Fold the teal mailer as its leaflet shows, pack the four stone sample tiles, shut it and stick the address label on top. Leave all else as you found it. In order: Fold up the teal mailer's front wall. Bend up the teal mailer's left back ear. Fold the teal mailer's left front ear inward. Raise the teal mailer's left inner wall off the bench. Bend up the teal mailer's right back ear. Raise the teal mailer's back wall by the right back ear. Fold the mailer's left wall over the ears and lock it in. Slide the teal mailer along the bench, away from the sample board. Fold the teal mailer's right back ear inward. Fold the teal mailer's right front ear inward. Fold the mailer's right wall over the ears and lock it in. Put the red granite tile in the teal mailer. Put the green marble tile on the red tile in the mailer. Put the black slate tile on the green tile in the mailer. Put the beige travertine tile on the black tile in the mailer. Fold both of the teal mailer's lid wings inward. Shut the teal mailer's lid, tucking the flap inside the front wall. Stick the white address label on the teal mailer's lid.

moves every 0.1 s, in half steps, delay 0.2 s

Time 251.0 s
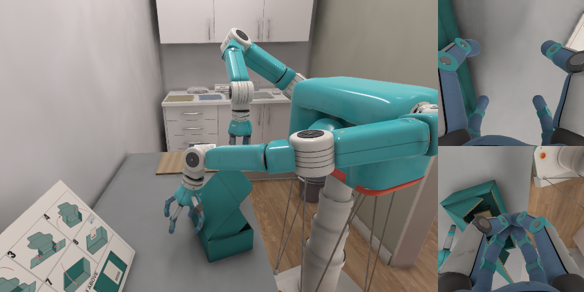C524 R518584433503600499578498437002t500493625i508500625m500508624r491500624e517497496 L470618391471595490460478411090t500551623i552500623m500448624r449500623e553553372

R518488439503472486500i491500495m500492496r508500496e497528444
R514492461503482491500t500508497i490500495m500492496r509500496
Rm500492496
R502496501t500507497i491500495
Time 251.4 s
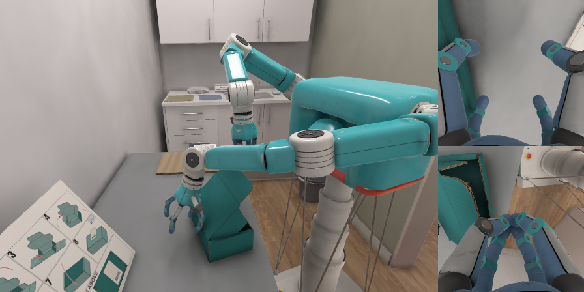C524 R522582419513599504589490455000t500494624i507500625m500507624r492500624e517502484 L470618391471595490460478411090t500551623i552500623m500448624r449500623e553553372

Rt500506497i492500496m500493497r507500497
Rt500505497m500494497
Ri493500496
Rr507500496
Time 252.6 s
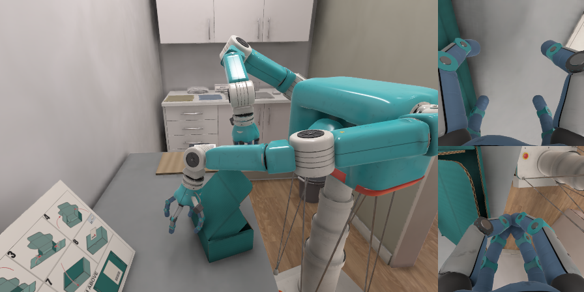C524 R522583419511599504590492457000t500494624i507500625m500507624r493500624e517502484 L470618392471595490460478411090t500551623i552500623m500448624r449500623e553553372

R496524494494498517500t500505497 L505498515
R495522496497500509500
R495520496499500504500i493500496
R494520498
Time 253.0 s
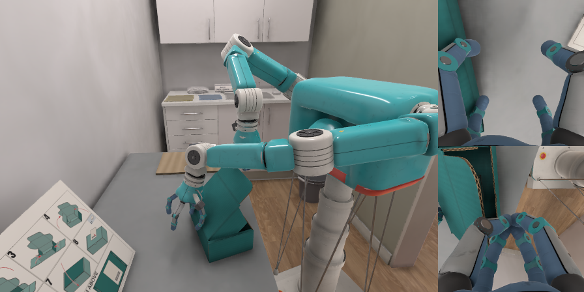C524 R520589417498600499591502458000t500494624i507500624m500507624r493500624e518501481 L471618395471595490460478411089t500551623i552500623m500448624r449500623e553553373

R496520499t500505497
R498520499e499508491 Lm500500499
R504518501r506500496
R506522502t500513492i481500488m500482488r518500488 Lm500499499
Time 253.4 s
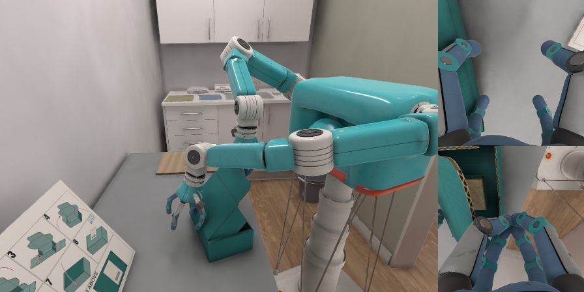C524 R520593416497600499590502457000t500494624i507500624m500507624r493500624e517503480 L471618395471595490460478411089t500551623i551500623m500449624r449500623e553553373

R506526502t500522485i469500476m500471477r529500477 Li503500500
R506528502t500526479i464500467m500465468r535500468 Lm500497500
R506528502501500498500t500526480m500466469r534500469 Li504500499
R506528502i465500468 Li505500499m500496500
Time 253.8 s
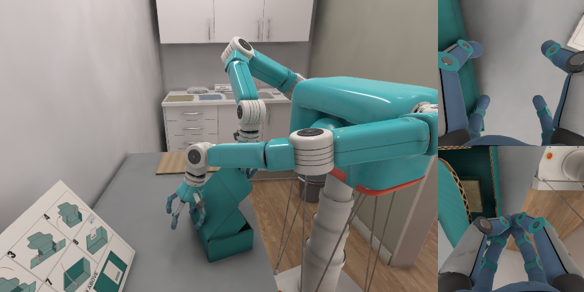C524 R522597417496600498590503457000t500495623i506500624m500505623r494500623e518504479 L471617395470595490460478411087t500551623i549500624m500451623r449500623e553553373

R502524501 Lm500495500
R498514499i464500468 Li506500499
L503502503i507500499m500494500
Rt500526481m500466470r534500470
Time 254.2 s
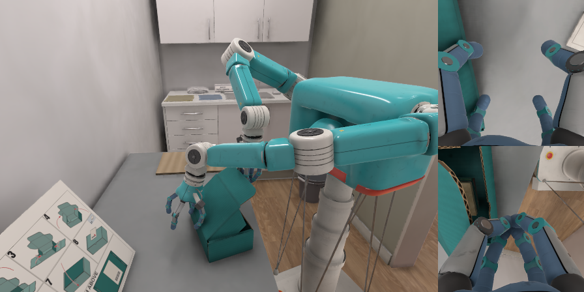C524 R524601418496600498590503457000t500495623i506500623m500505623r494500623e517505478 L471617395470595490460478411087t500551623i549500623m500451623r449500623e553553373

Li508500500m500493500
R492512499t500526480 Li509500500
R492528499r535500469
R488542498504502495500m500466469e490532486 Li509500499m500492499
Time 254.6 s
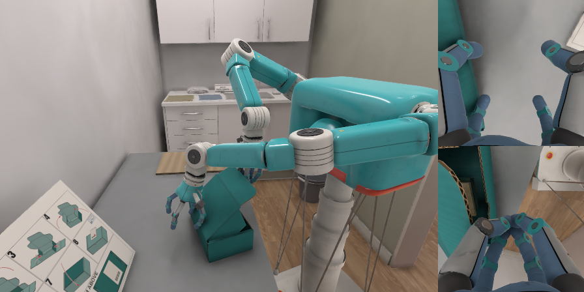C524 R524601418496600498591503458000t500495624i506500624m500505623r494500623e517505477 L471617395470595490460478411087t500551623i549500623m500451623r449500623e553553373

R481546495505502493500e488540485 Li510500499
R476540495e486542491 Lm500492499
R474534495502500494500e488538493 Li510500499
R471526492 Lm500493499
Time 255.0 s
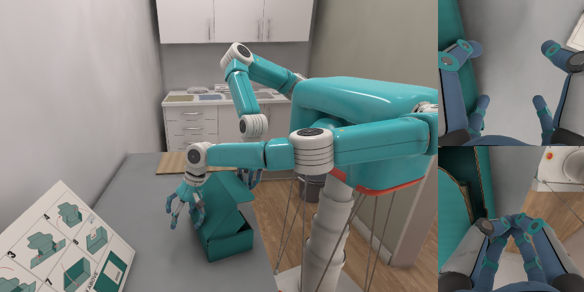C524 R522609417498600499590502457000t500495623i506500624m500505623r494500624e516512475 L471617395470595490460478411089t500551623i551500623m500449623r449500623e553553373

R467520490500500500500 Lm500494499
R469516491499500502500 Li507500498
R473512492499502504500r535500468 Lm500496499
R481512493499502504500
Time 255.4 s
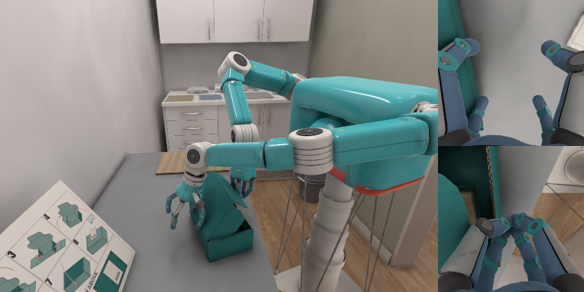C524 R516615415498600499591501458000t500496623i506500624m500505623r494500624e514518474 L471617395471595490460478411092t500551623i553500624m500446623r449500623e553553373

R489512496499500504500 Li506500499
R496514499499500504500 Li505500499m500497500
R500516500499500504500 Lm500498500
R502514501499500504500 L508486495501500496500
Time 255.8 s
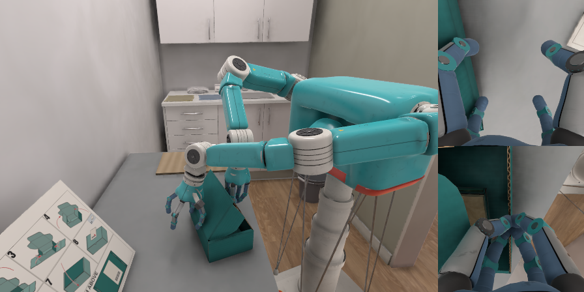C524 R513618414495600498591503458000t500495624i506500624m500505623r494500624e514520472 L471617395471595490460478411092t500551623i554500623m500446623r449500623e553553373

L520450480504500489500i504500500m500499500
L538424478506498483500i503500500m500500499
L562424495507498481500i498500501m500502500
L572448514507500481500i495500500m500503500
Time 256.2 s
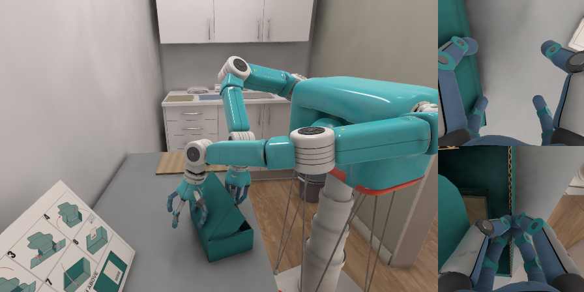C524 R513619414493600497590505458000t500495624i506500624m500505623r494500624e514520472 L474611392476597492459482410093t500551623i557500623m500445623r449500623e553547366

L558478515506502485500
R502510501499500504500 L540504513504500489500
R502510501494500515500 L528518510
R504510501491500524500e529466468 L521520508501500496500i502500501
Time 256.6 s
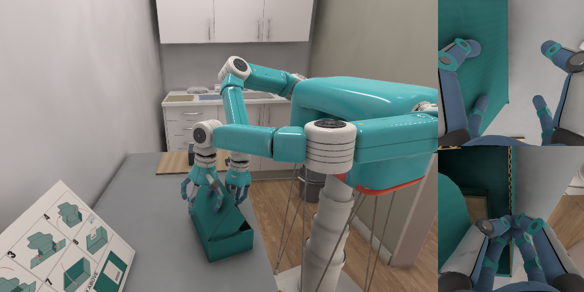C524 R513619414492600497590506457000t500495624i505500624m500505623r494500624e515519472 L487602394488599496458491410088t500551623i550500623m500450623r449500623e554543356

R504510501489502530500e537466458 L517520506i503500501
R506508502490502528500e536474460 L515520506i504500501m500497501
R511504504492500523500 L511520504i506500500m500496500
R517498506494500515500 L509518503
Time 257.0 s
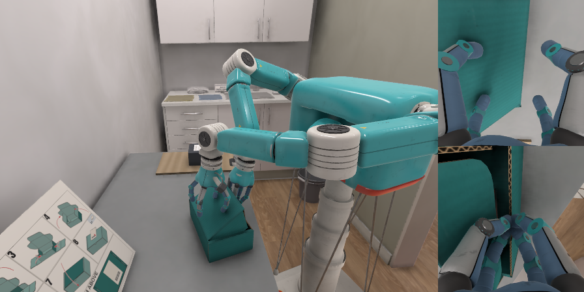C524 R513619414473596491588520456000t500495624i505500623m500505623r494500624e522511465 L491606396490599496458493410087t500551623i548500623m500451623r449500623e555545354

R523490508497500508500 L508516503i507500500m500495500
R526480510 L507516505i507500500
R530478511 L507514505i507500500
R524482509 L508512503i507500499
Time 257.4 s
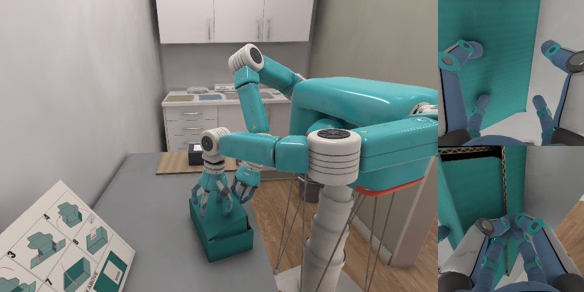C524 R516618416465593487586527456000t500495624i506500624m500505623r494500624e525508462 L493609396490599497458493410089t500551623i550500623m500449623r449500623e555547353

Rt500524481i466500470m500468472r532500471 L504508501m500497500
Rt500518487i474500480m500476482r525500481 Lm500498500
Rt500512493i483500489m500485490r516500490
Rt500504497i493500496m500495497r505500497 Lm500499500
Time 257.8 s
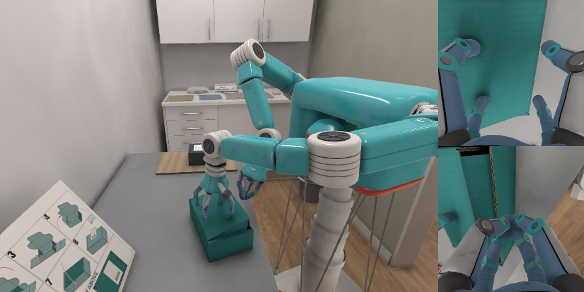C524 R520616417465593487586527456000t500495624i506500624m500505623r494500624e526506463 L494611397491600497458493410091t500551623i554500623m500447623r449500623e555548353

R501488520t500502497i495500497m500497497r503500497 L502508501i503500500
R498468559t500494499i504500499m500505499r495500499e496460541 L504518501
R494456587501498503500t500485500i515500500m500516500r485500500e495446560 L506524502497500503500i502500500
R490458590504494506500t500484499i519500499m500519500r481500500e497450561 L506524502498500506500m500501500
R486466578510490512500t500485500 L506524502497500508500i499500500
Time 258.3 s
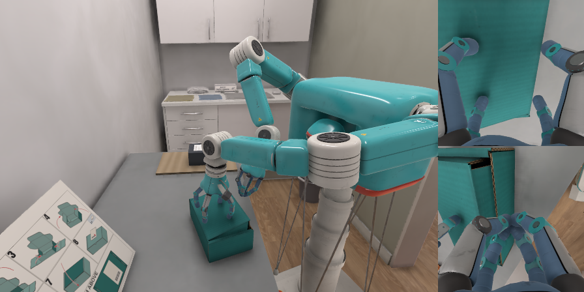C524 R519612425465593487586527456004t500491623i509500624m500509623r491500623e525499470 L494613397491599497458493410091t500551623i554500623m500446623r449500623e555549353

R481476563517486519500m500509500r491500500 L504522501497500509500i498500501
R476482553520482522500t500496500i504500500m500503500r497500500 L502518501497500509500i497500501
R472486547521480523500t500499500i501500500
R467490543523480525500e507496494 L502494494501500503500t500494500i492500500m500508500r507500500
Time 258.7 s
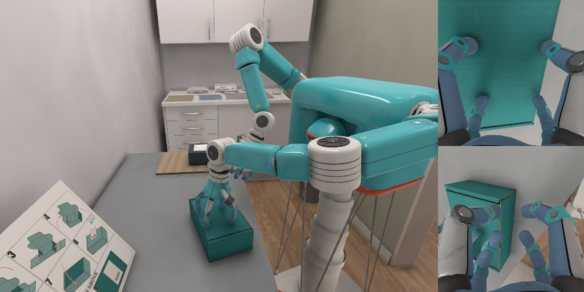C524 R516605441456589492586539466038t500474623i526500623m500525623r474500624e526492476 L495617397485599495459489410090t500551623i555500623m500447623r449500623e556550352

R460490539523480525500t500501500r501500500e488512508 L506462485504500501500t500489500i487500500m500512500r512500500
R454488538523480525500i499500500e473520528 L510440467509502503500i488500500m500512500
R450490543521478525500m500499500e465524538 L518444451518502502500i488500500m500512500r512500500
R446492548521480525500e460530551 L525460439523502502500t500493500i488500500m500512500r512500500
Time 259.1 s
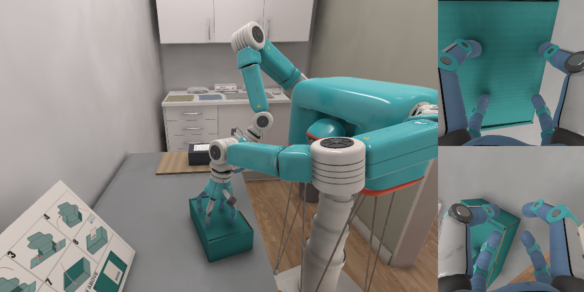C524 R507603450441581498581558487038t500474623i526500623m500526623r474500624e524493479 L496612395484599497458490410076t500544623i546500623m500455623r456500623e558547345

R441494555521480525500e453538570 L527466433525504501500t500488500i488500500m500512500r512500500
R438496569520482522500e454542592 L522474446521504501500t500488500i488500500m500512500r513500500
R438496582520482522500e462542610 L512484474t500487500i488500500m500512500r513500500
R442496589518482521500e473544624 Lt500487500i488500500m500512500r513500500
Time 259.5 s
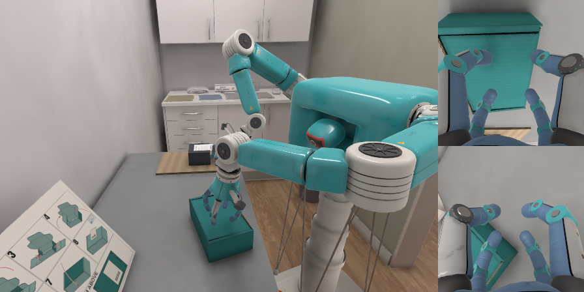C524 R495602461428570499569572510036t500475623i525500623m500525623r475500624e515500494 L500604382483598514457505410052t500533624i533500623m500468623r469500623e568546328

R452498595518484521500e484544635 Lt500489500i489500500m500508500r506500500
R468498599517484519500e502544639 L500496500t500494500i494500500m500506500r505500500
R488498602515486516500e521544646 L503498499t500498499i498500499m500502499r503500499
R503498608512488515500e544544653 Lt500495498i494500497m500507497r509500497
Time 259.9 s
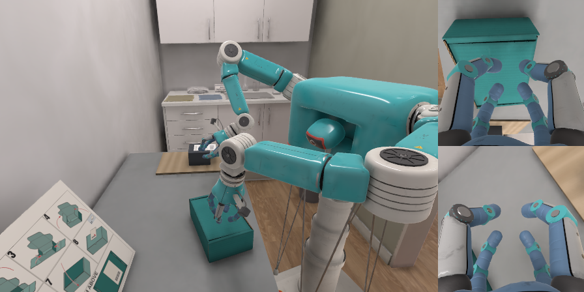C524 R483602481419558498555578528036t500475623i525500623m500525623r475500624e512510523 L501603380483597516456507410026t500519624i520500623m500480623r481500624e568546327

R515498610512488515500e567544653 Lt500499500i498500500m500502500r501500500
R521498612512488515500e594542650
R522498613510490514500e620538642
R526500610510490514500e634532622 Lr499500500
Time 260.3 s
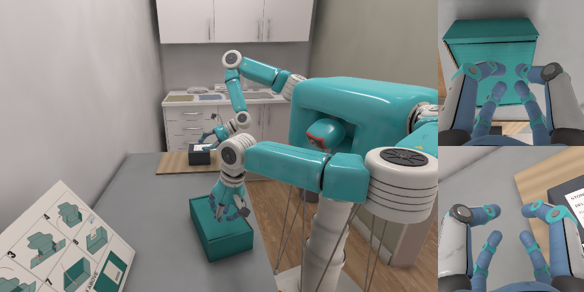C524 R484602504413550495544580540036t500475623i525500623m500525623r475500624e526519556 L501603380483597516456507410018t500516623i517500622m500484622r485500623e568546327

R528500604512488515500e636522593
R536500592513488516500e620508563
R550500572515486516500e589498535
R566504548517484519500e549494516
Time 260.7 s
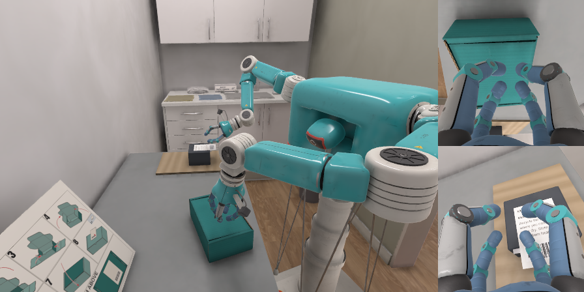C524 R489602527409541491532580550036t500475623i525500623m500525623r475500624e554524576 L501603380483597516456507410020t500517623i517500623m500483623r484500623e568546327

R578506525518482521500e510500502
R579508506518480521500
R566514494517482519500e461526496
R545520493512488515500e455538494
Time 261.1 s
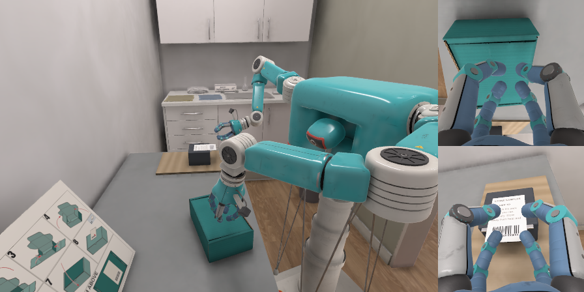C524 R504603535406530484514576563036t500475623i525500623m500525623r475500624e559524578 L501603380483597516456507410020t500517623i517500623m500483623r484500623e568546327

R522528493507492509500e458546493
R498532493504496506500e460546492
R483534494e465540491
R474536495e473538492
